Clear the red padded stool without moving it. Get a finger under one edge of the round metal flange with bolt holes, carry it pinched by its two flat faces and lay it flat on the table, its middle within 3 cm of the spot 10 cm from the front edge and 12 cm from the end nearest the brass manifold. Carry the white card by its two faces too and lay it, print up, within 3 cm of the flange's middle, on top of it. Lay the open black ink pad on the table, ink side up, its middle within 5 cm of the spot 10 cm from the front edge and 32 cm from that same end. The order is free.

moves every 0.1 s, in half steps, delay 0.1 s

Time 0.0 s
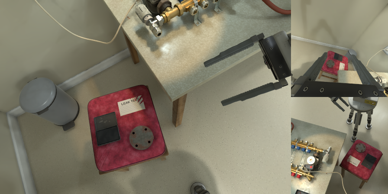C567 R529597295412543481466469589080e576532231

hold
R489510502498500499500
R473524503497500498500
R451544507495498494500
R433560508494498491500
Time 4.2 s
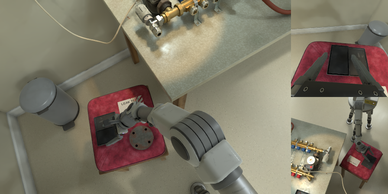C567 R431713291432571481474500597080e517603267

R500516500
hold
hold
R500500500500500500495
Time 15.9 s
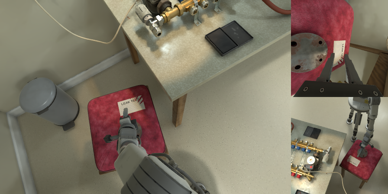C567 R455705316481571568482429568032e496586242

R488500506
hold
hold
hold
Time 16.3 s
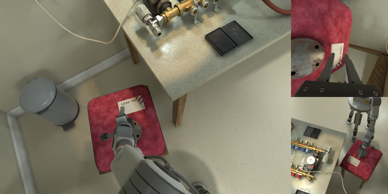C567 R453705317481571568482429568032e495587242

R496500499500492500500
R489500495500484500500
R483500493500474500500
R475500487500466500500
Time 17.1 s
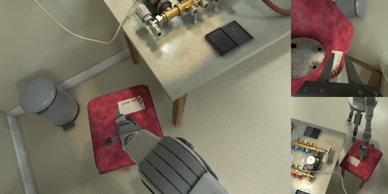C567 R446705314459571558459429557032e505585253

R482524497499478502500
R489540502
R497542498500496500500
R506526492
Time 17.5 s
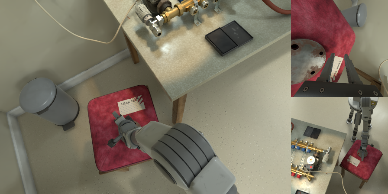C567 R443711313453571553454429553032e508591258

R519512477
R531504463
R537500455
R540500455
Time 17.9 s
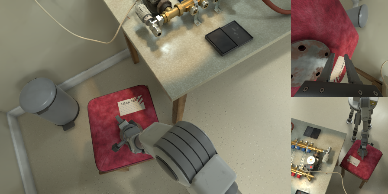C567 R448712307453570553454429553032e510589259

R540500455e507478497
R539500456
R537500455
R539500456
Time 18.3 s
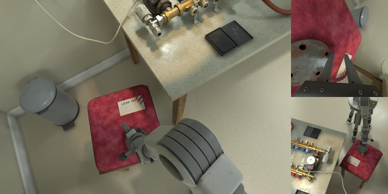C567 R456712299453570553454429553032e512586259

R538500454
R540500455
R535500459
R531500468
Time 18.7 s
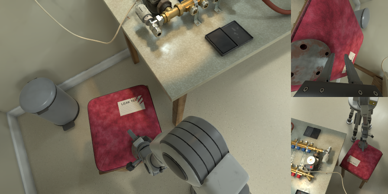C567 R463712290453570553454429553032e513584259

R518502478
hold
hold
R501502498
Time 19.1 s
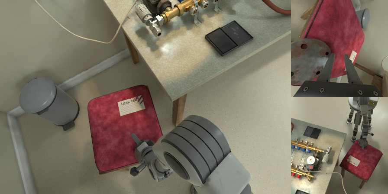C567 R466712288453570554454429553031e513583259

hold
R501492498
R500476497500500500500
R503468492506504502500
R507476483513508507500
R516492467517514510500
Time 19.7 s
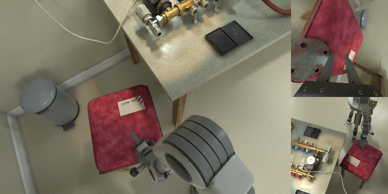C567 R466707287453569556455427552032e513580257

R524498456525520513500
R529500447530522517500
R530498445533522516500e436580469
R531498443533524516500e439590466
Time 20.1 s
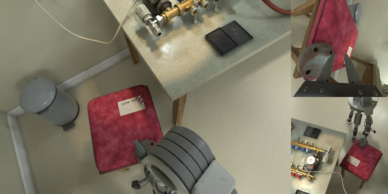C567 R471707278455554571469416544032e503592254

R531498443533524516500e442594461
R534498443533524516500e449598458
R534496443533524516500e446594441
R531498443530522517500e446588424
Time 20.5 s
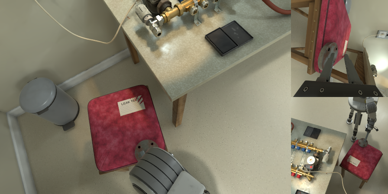C567 R477706267463532587484405529032e493610245

R528500451528520515500e450570419
R521510461525516513500e460568422
R513528475521510508500e473572431
R508540486518506506500e481568437
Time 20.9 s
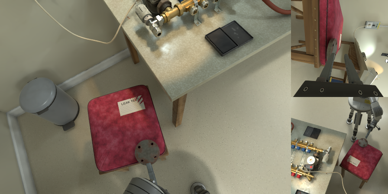C567 R482707258472513595496401512032e485624230

R505546494514502505500e486562438
R501536498510500503500e489544450
Re494520474
R500506500500500500500
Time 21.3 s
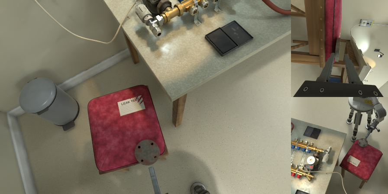C567 R483715257473503596499400503032e483634220

R500500500
hold
R499500502
R496500512e495494489
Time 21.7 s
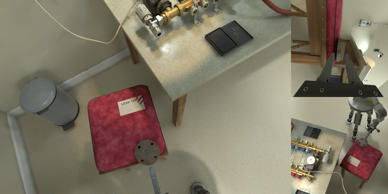C567 R483715257473503596499400503032e483633220

R492500524e491490479
R491500533e488486472
R491502536e490490476
R492502531e492492480
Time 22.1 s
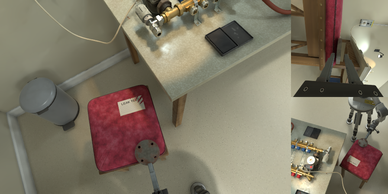C567 R482715262473503596499400503032e481631216

R492502524e494494484
R495500514
hold
hold
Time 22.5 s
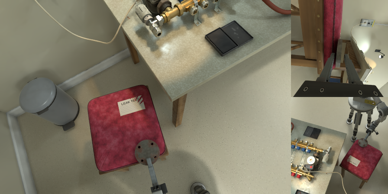C567 R481716266473503596499400503032e480630214

R500500500500500500468
hold
hold
hold
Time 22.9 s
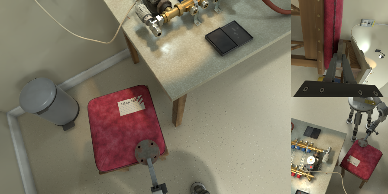C567 R481716266473503596499400503014e480631214

hold
hold
R502478501e492478484
R502454504e485454472
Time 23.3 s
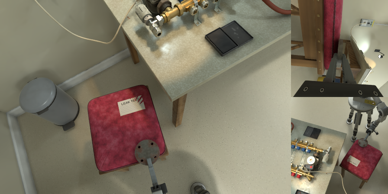C567 R481715266473504596499400504014e480630213

R502422514502496501500e485430479
R501402526504492501500
R505392538504488501500
R507388545504488501500
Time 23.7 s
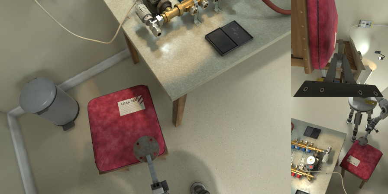C567 R481699270468506595498400506014e478613212

R512390548506488502500
R514390549506488502500
R519390548506488502500
R524392549506490502500
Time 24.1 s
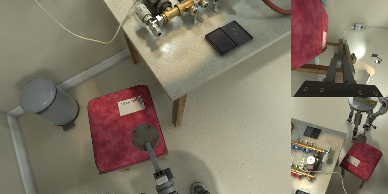C567 R484678279460506591497400505014e481594216

R529394548506492502500e528426513
R535396550506494505500
R543400550506494505500
R547408554508496503500
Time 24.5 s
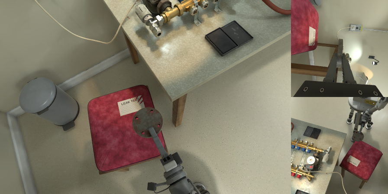C567 R490659289454504589498400504014e487578220

R550424551508498503500
R546440543e526476526
R538460532505500504500e516492519
R530472527
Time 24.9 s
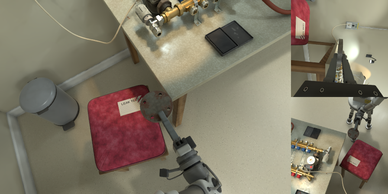C567 R499648297453502588499400502014e493571224

R537476531506500502500
R550472541
R559476545
R556482543e517516544
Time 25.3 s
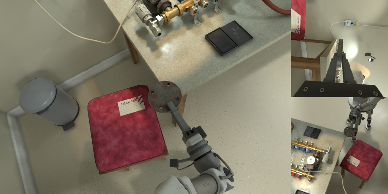C567 R508644305453501588499400501014e497570231

R545490533503502502500
R537494527
R544500532
R557504544
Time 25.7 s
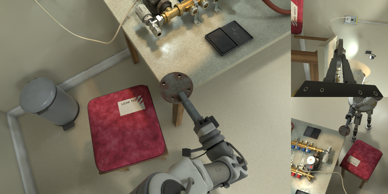C567 R516643311453501588499400501014e499573238

R573512555505498504500
R578520556
R568528549503498502500
R550528536503498502500
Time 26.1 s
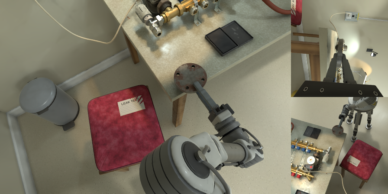C567 R530648322452501588500400501014e507582253

R531532522
R515532511
R503526502
R500520500500498500518
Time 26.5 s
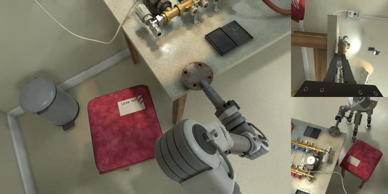C567 R534655325451500587500400500014e511589259

hold
R501508498500500500500
hold
hold
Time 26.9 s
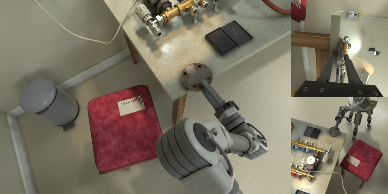C567 R534656325451500587500400500032e511591260

hold
R510500483e497510500
R520500465e498512503
R524498456498500499500
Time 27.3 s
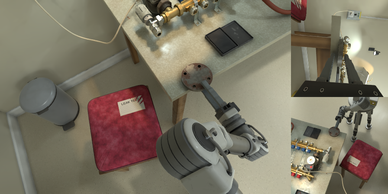C567 R536656321451500587500400500032e511592260

R520494465497500498500
R511484481490498493500
R504476495484498491500
R499472504481498489500
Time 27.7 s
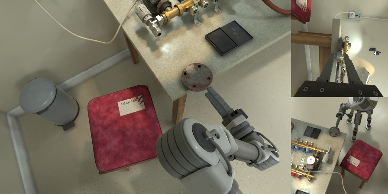C567 R539653317450507586496400506032e510588259

R496476509481498489500e479448460
R489484522484500491500e484460464
R479492536489500495500e482472470
R473498547492500497500
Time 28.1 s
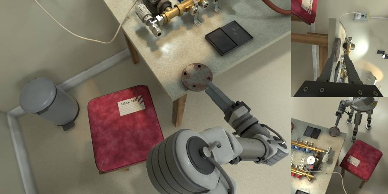C567 R537650321451519585490402517032e507580252

R467500553494500495500
R469500557494502495500e491486481
R467500555494500495500e492492484
R471502551494500498500e493496490
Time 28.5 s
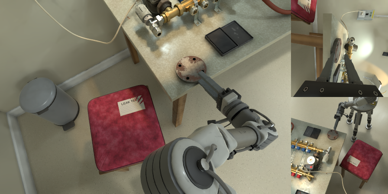C567 R531650330451525584487403522032e505577249

R474502543494500498500
R483502527
hold
hold
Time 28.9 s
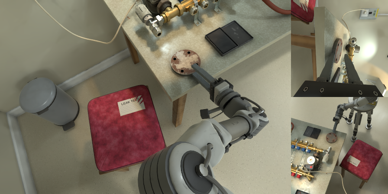C567 R528650336451528583486404524032e505576248

hold
R503486490
R505474479
R494468474500498500500
R475472477497496500500e492470467
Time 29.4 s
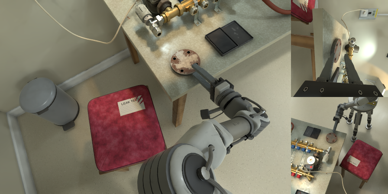C567 R528647334451528583486404524032e505572245

R441474482494492501500e482468453
R413478487493490500500e479466440
R392488489491488499500e477468436
R383496487490488497500e478474438
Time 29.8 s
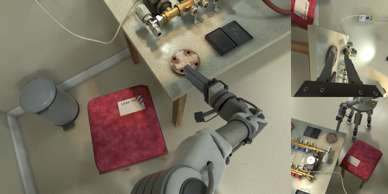C567 R516642330447531579485405527032e502566235

R385512489486488495500e477486446
R391524490486490492500e479498458
R409530493489492492500e481506472
R429530496490494493500e484510481
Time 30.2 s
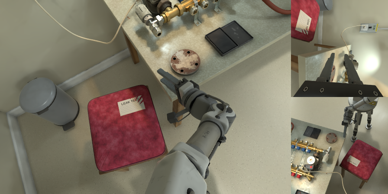C567 R494645328443539572479408534032e498564226

R451528499492496494500
R461528499494496495500
R454538499493496493500
R441550500491494491500e481528496
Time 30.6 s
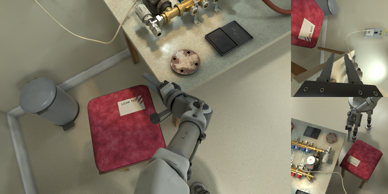C567 R484651328442545568475411537032e495567224

R443554501490496490500e480532498
R457548501493496490500
R467538501495498494500
R470542501495498494500
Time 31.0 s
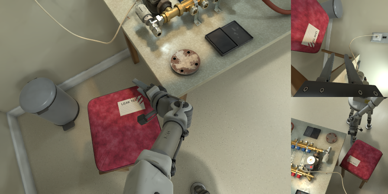C567 R474660328444552564468415541032e492572224

R463556503493498493500e499520522
R456570506491496489500e498526526
R459568505493498490500e497530525
R468558504494498491500e500526524
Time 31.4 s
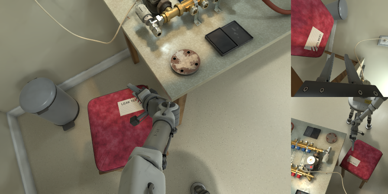C567 R466672329446559560462419545032e491577228

R476548502495498494500e506516526
R481544506496498495500e506518526
R474564506495498494500e497540525
R469584509491498491500e501550536
